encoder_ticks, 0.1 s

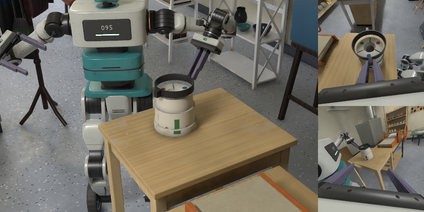R joints -20 52 57 123 -46 92 -18, 294 -285 260, 28 90 -34, 82 -41 -41, 128. L joints 127 115 -100 131 -69 82 -24, 335 351 191, 45 -45 -77, -71 -71 0, 15. Torso joints 345. Base. Camera 1978 292 998, -87 -4 -50, -2 100 -4
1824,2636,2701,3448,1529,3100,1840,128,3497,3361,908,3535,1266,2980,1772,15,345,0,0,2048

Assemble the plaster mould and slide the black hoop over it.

1824,2636,2702,3448,1529,3100,1840,128,3502,3382,877,3549,1242,2961,1763,0,345,0,0,2048
